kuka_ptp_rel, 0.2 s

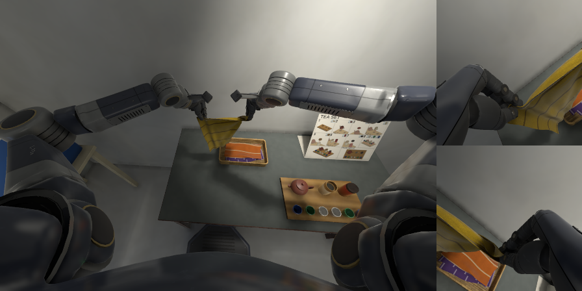R joints 36 100 -99 98 65 -61 66, 549 -104 436, 1 1 -100, 99 11 1, 0, tips 14 41 125, 23 48 125, 5 48 126, -10 43 56, -22 42 51. L joints 41 84 -88 98 60 -61 53, 549 96 423, -1 -14 -99, -98 19 -2, 0, tips 14 -42 124, 27 -50 126, 4 -52 126, -10 -43 56, -22 -41 51. Torso joints 780. Base. Head 3 56. Camera 103 4 870, 56 3 -83, 5 -100 0

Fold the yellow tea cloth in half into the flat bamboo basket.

R: PTP_REL {A1 0.79, A2 -0.21, A3 0.05, A4 0.12, A5 0.37, A6 1.23, A7 -2.38}
L: PTP_REL {A1 -1.90, A2 3.03, A3 -0.75, A4 -0.60, A5 0.90, A6 -1.67, A7 -0.96}
